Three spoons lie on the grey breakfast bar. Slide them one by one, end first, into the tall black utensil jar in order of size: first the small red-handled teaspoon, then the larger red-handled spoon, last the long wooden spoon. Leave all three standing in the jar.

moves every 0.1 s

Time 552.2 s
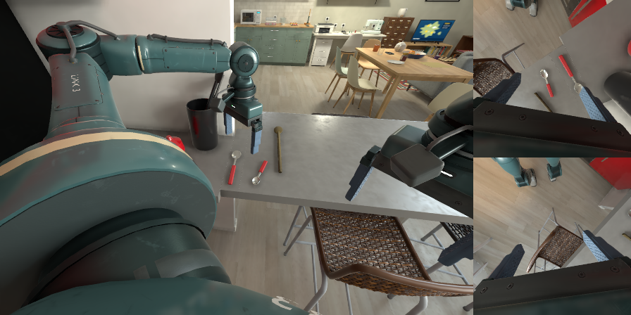C540 R554562287500600500440500580110e599520228 L502580364501600500440500580110e431520342

L500500500500500500460
L498502501500503500460
L495504503500508500460
L490507506500514500460
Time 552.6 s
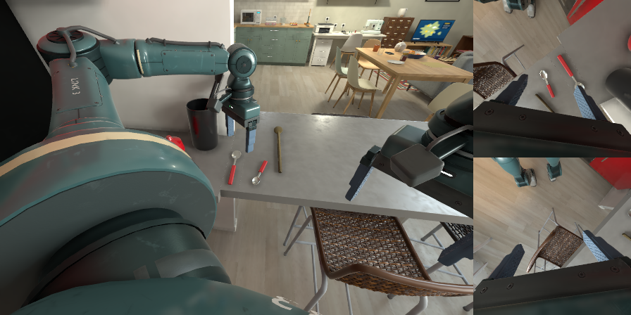C540 R554562287500600500440500580110e599520228 L501581365501600500447500585082e430522343

L486511509500519500460
L485513512500523500462e490528499
L486515514500526500500e493510497
L487515516500527500500
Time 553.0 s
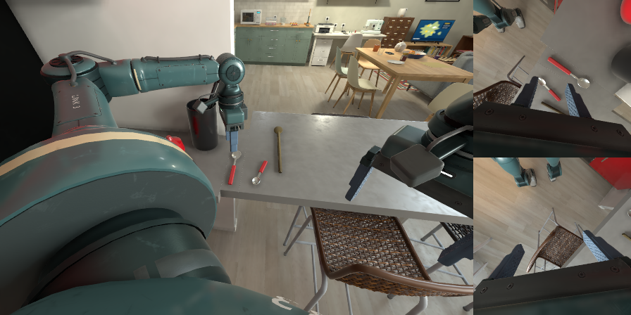C540 R556561288500600500440500580110e601520229 L496587371501600500481500598046e427531342

L489515517500527500500
L493515519500527500500
L496515521500527500500
L500514522501528500500
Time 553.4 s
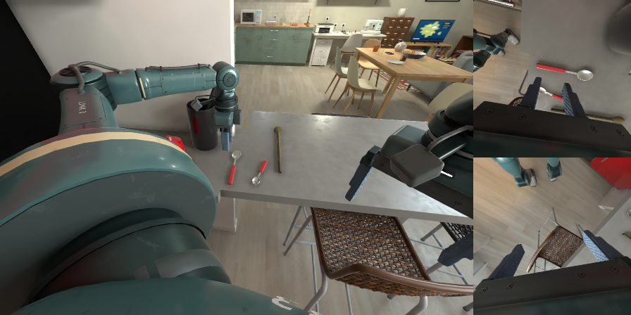C540 R554562287500600500440500580110e599520228 L492594380501600499522500597040e426536343

L503513522501527500500
L507512522501527500500
L511512521501527501500
L514511519501527501500
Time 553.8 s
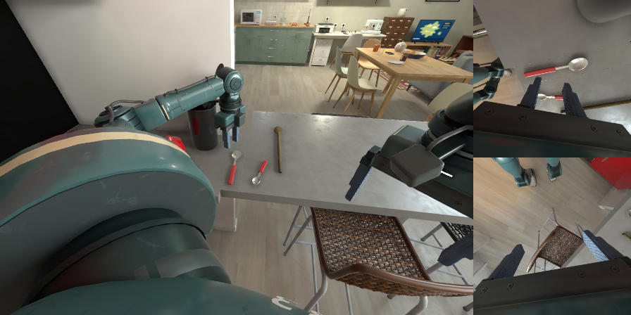C540 R556561288500600500440500580110e601520229 L496599388501600500555500583040e436557346

L516510518500527500500
L517510517500527500500
L519510515501527500500
L521510512501527500500
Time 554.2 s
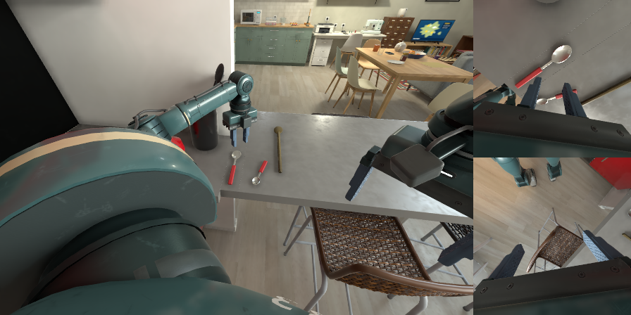C540 R556561288500600500440500580110e601520229 L505604396500600499587500550040e448564349

L522510510501527500500
L523510508500527500500
L523510506500527500500
L523510503501527500500
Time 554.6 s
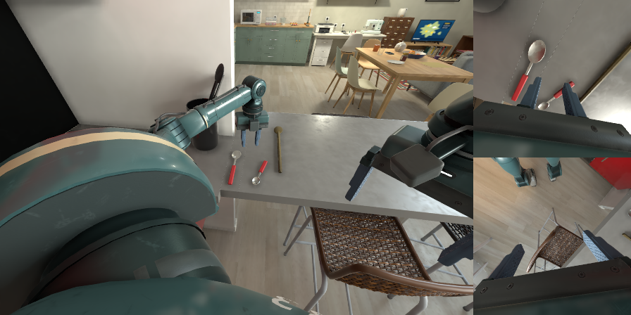C540 R556561288500600500440500580110e601520229 L515608400499600499599501510040e459566350

L523511500501527499500
L524512497500527499500
L524513494500525500500
L521515492500521500500
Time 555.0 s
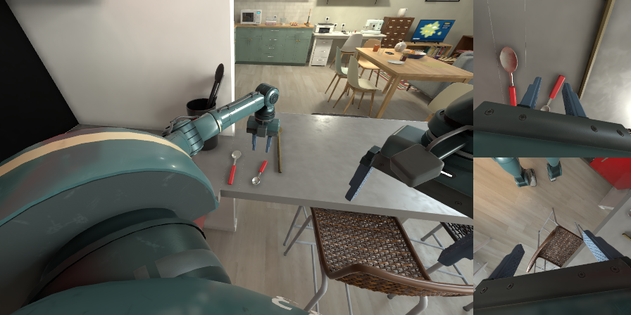C540 R556561288500600500440500580110e601520229 L525614398500600500596500472040e467568351

L517517491500516500500
L512517493500510500500
L507515496
L503510498500501499500
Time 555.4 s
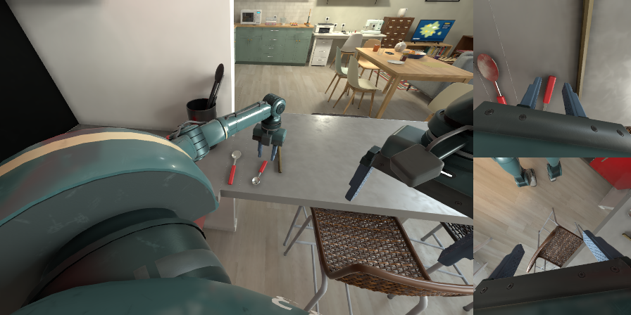C540 R556561288500600500440500580110e601520229 L530621395500600500591500460040e471571350

hold
hold
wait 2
L500501501
L500503501500499501500
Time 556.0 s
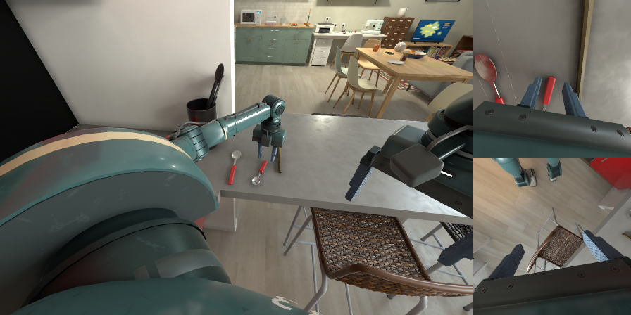C540 R554562287500600500440500580110e599520228 L529622395500600500591500459040e469572349

L500504501
L501504502
L500505502
L500505500
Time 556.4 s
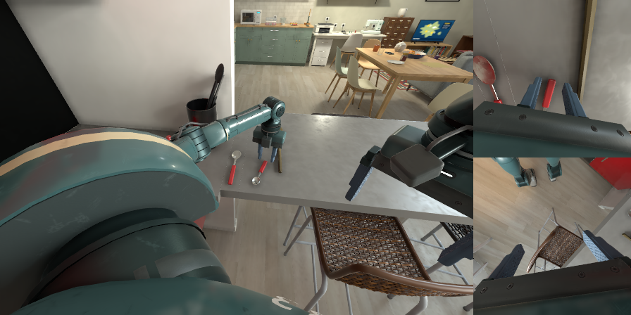C540 R554562287500600500440500580110e599520228 L529624395499600500592500460040e470573349

L500505500
L500505500
L500505500
L500506500
